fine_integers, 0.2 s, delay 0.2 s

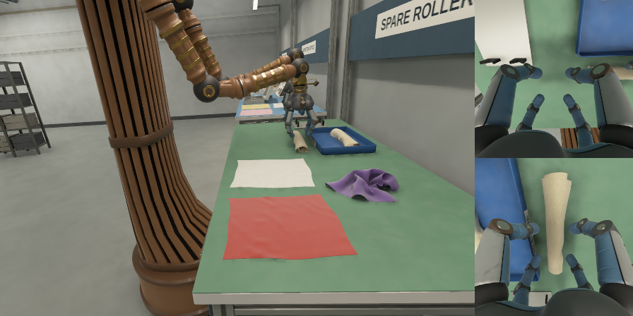R 633 14 885, 2 0 -100, -68 73 -2, 86, tips 0 -53 178, 53 0 179, 0 53 179, -53 0 179. L 647 247 938, 0 -1 -100, 70 -72 0, 70, tips 0 45 179, 44 0 179, 0 -45 179, -44 0 179. Base. Camera 433 -1133 1186, -9 93 -34, 100 7 -7
63330,1417,88514,-11388,29051,-132,8638,0,-5271,17834,5252,27,17910,34,5327,17905,-5298,36,17914,64742,24686,93834,29060,11812,-33,6954,0,4462,17894,4443,-28,17886,24,-4452,17873,-4449,-13,17861,0,0,0

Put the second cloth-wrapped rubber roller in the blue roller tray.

62702,1503,88434,-11381,29234,-35,8628,0,-5271,17829,5335,8,17987,37,5345,17892,-5330,20,17910,64750,24664,93835,29063,11813,-25,7000,0,4453,17892,4413,-28,17880,24,-4383,17867,-4392,-13,17855,-6,20,1
